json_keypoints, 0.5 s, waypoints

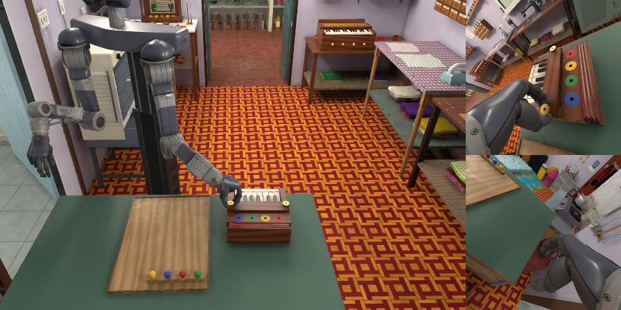R 440 -118 998, 0 0 -100, 86 50 0, 64, tips 15 7 125, 24 86 125, 6 86 125, -10 40 66, -22 39 59. L 269 603 938, -1 0 -100, 81 -58 -1, 19, tips 16 -29 124, 24 -62 126, 6 -64 125, -10 -40 64, -22 -39 58. Base. Camera 1244 1050 1890, -75 -34 -56, -41 91 0
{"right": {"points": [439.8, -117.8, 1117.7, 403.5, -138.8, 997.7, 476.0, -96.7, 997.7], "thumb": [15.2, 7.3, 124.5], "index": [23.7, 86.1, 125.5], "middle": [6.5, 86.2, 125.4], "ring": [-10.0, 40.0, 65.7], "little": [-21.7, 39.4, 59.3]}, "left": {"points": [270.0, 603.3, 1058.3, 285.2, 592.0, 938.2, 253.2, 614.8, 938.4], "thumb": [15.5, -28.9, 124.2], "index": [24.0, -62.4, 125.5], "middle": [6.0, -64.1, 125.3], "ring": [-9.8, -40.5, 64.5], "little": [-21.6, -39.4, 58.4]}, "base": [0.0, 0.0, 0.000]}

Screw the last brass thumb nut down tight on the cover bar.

{"right": {"points": [440.2, -117.8, 1117.2, 402.7, -138.7, 997.4, 476.4, -96.8, 997.1], "thumb": [15.2, 7.6, 124.5], "index": [23.7, 86.0, 125.5], "middle": [6.4, 86.3, 125.4], "ring": [-10.1, 40.0, 65.4], "little": [-21.4, 39.5, 59.3]}, "left": {"points": [269.6, 602.4, 1056.3, 271.2, 589.4, 936.4, 268.8, 613.7, 936.2], "thumb": [16.2, -43.0, 121.1], "index": [22.8, -56.1, 123.9], "middle": [6.0, -58.6, 122.7], "ring": [-9.7, -40.3, 58.6], "little": [-20.7, -40.2, 54.4]}, "base": [0.0, -0.1, 0.000]}
